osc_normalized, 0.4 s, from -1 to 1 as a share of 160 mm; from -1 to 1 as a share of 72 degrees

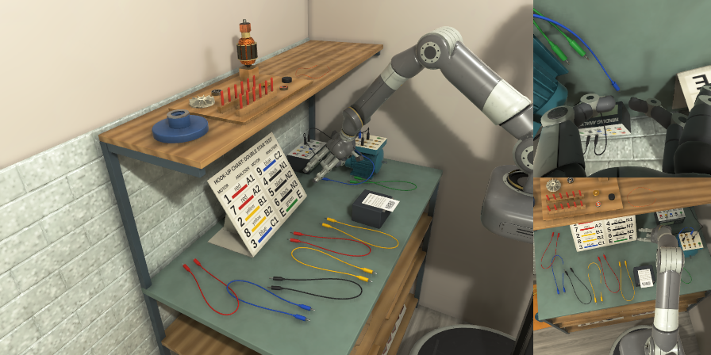R 736 -199 92, 38 -13 -92, 37 93 2, 20, tips 0 -23 158, 30 124 157, 0 20 160, -30 124 157. Base. Camera 160 1200 910, 47 -73 -49, -86 -51 -6

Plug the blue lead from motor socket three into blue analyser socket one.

[0.189, -0.181, -0.163, 0.011, 0.078, 0.330, 0.74, 0.000, 0.000, 0.000, 0.000, 0.000, 0.000, 0.000, 0.000, 0.000, 0.000, 0.000, 0.000, 0.000, 0.000, 0.000]
